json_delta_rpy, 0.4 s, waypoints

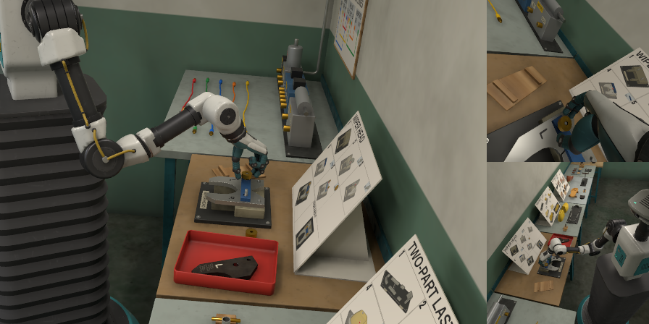R 478 -314 82, 0 -1 -100, 100 7 0, 37, tips 15 20 125, 23 73 126, 6 73 126, -10 41 64, -22 40 58. Base. Camera -198 -1526 764, 43 80 -42, 89 -44 9

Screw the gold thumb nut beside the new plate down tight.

{"arm": {"position": {"x": -0.2, "y": -0.5, "z": 0.4}, "rotation": {"roll": 0.8, "pitch": -0.1, "yaw": 51.3}, "grip": 0.29, "thumb": {"thumb_x": 0.0, "thumb_y": 8.0, "thumb_z": 0.0}, "index": {"index_x": 0.0, "index_y": -8.1, "index_z": 0.0}, "middle": {"middle_x": 0.0, "middle_y": -8.0, "middle_z": 0.0}, "ring": {"ring_x": 0.0, "ring_y": 0.0, "ring_z": 2.0}, "little": {"little_x": 1.1, "little_y": -1.0, "little_z": 1.5}}}
